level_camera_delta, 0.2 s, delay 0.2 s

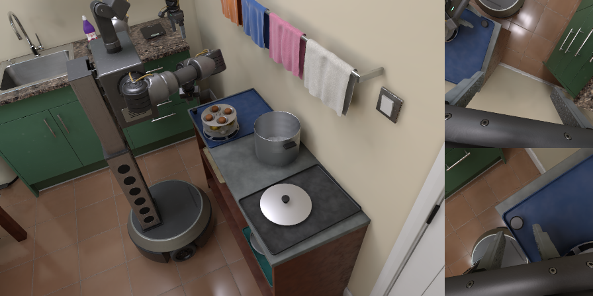R -301 1079 1517, 0 93 37, 100 0 2, 46. L -338 765 1742, 0 100 0, -53 0 85, 110. Base. Camera 1184, -9 69 72, 99 12 0

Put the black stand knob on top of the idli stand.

R494527514506491501500 L500499499 B500500500
